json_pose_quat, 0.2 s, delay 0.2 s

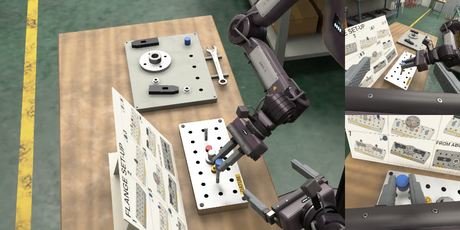R 480 19 110, 79 3 -61, 5 -100 0, 20. L 492 273 340, 11 -95 -28, -98 -15 13, 110. Base. Camera 901 826 1208, -24 -66 -71, -93 38 -4
{"right": {"position": [0.480, 0.019, 0.110], "rotation": [0.009, -0.897, -0.021, -0.441], "gripper": 0.020}, "left": {"position": [0.492, 0.273, 0.340], "rotation": [0.428, 0.632, -0.491, 0.421], "gripper": 0.110}, "base": [0.000, 0.000, 0.000]}

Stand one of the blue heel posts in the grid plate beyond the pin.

{"right": {"position": [0.486, 0.046, 0.059], "rotation": [0.019, -0.898, -0.040, -0.437], "gripper": 0.000}, "left": {"rotation": [0.427, 0.632, -0.491, 0.421]}}
